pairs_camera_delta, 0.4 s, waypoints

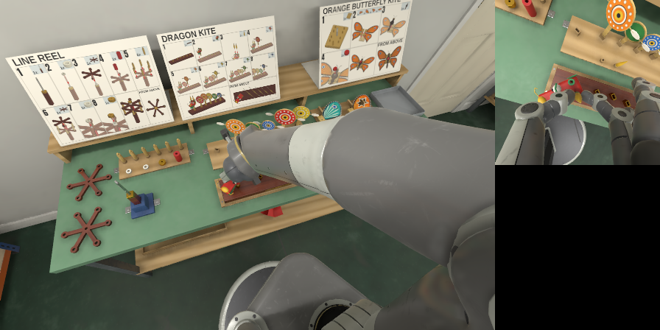R -25 14 712, -13 15 98, 84 -51 19, 8, tips 0 -16 175, 30 99 175, 0 15 178, -30 99 175. Base. Head 40 59. Camera 783, 0 -51 -86

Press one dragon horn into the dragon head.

position x=+0 y=-2 z=-2 rotation rx=-0.3 ry=+0.0 rz=-0.1 grip=+14 thumb thumb_x=+0 thumb_y=-9 thumb_z=+0 index index_x=+0 index_y=+11 index_z=-6 middle middle_x=+0 middle_y=+7 middle_z=+0 ring ring_x=+0 ring_y=+10 ring_z=-6 | base forward=+0 left=+0 turn_left=+0.0
